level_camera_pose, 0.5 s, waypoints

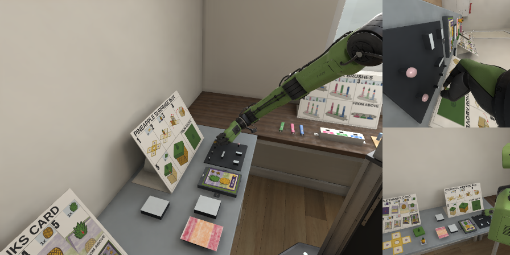R 118 685 945, -76 60 24, -33 -4 -94, 3, tips 15 33 124, 16 57 126, 6 44 66, -10 41 60. Camera 728, -1 53 85, 100 2 0
R530671486424560524467496406003t500500500i500500500m500500500r500500500

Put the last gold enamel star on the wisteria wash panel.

R530668486424560524467496406000t500506498i501494498r500499501
